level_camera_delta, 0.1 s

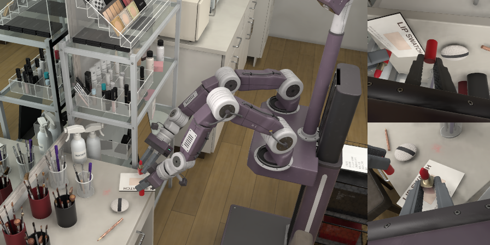R -107 1244 1367, -55 64 -54, -70 0 71, 23. L -101 1226 1250, -59 76 27, -43 -2 -90, 21. Camera 1307, 3 59 81, 100 -5 0

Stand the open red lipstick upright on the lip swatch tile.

R495513494500500500491 L500500500500500500479
